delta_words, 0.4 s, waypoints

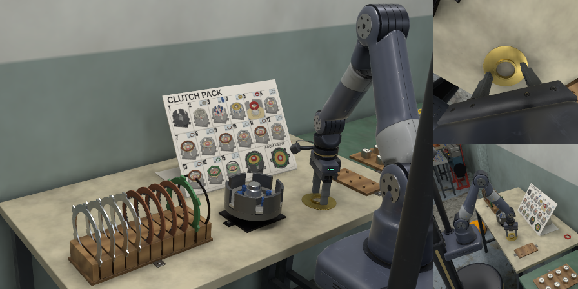R 331 726 1432, 0 100 0, -14 0 99, 64. Base. Camera 749, 2 38 93, 100 -5 0

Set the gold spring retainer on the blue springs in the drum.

R down 7 tipaway 0 close 40
